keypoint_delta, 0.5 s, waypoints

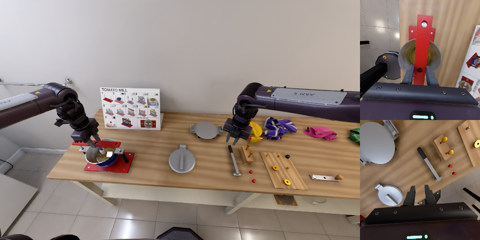R 260 535 383, 0 100 0, 83 0 -56, 24. L -424 534 375, -1 100 -1, 6 1 100, 30. Base. Head 4 45. Camera 735, 0 71 71, 100 0 0

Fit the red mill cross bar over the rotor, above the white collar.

R500500500500500500500500500 L500512499498500471502500531 B500500500
